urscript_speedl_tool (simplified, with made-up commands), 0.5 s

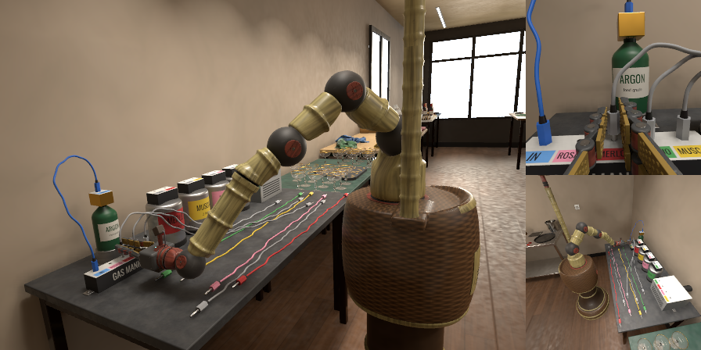R -463 418 1011, -86 -1 51, 51 -1 86, 16. Base. Camera 1265, -1 21 98, 100 6 0

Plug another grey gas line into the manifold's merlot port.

speedl(in_tool([-0.040, 0.004, -0.005, 0.01, -0.07, -0.01]), a=5)
rq_move(255)
set_base([0.000, 0.000, 0.000])
